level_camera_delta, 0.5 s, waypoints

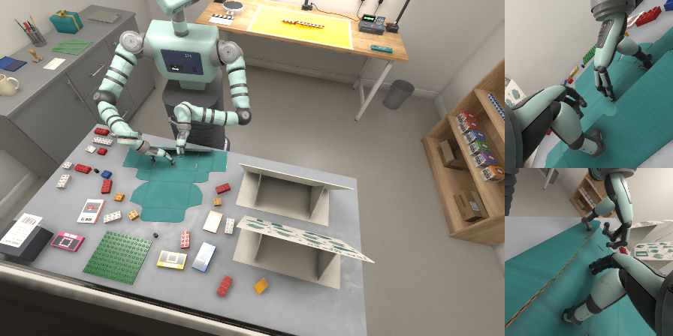R -372 927 662, 3 100 -1, 100 -3 -5, 81, tips 16 -7 103, 18 89 104, 3 85 106. L -279 897 697, 0 98 -17, 1 17 98, 29, tips 13 -11 90, 13 -68 91, 5 -37 63. Base. Camera 1741, 6 82 57, 100 -7 0

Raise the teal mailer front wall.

R499511501501499502499t494503500i500500500m502503501 L501511488500500500499t500498499i500500500m500500500 B500500500
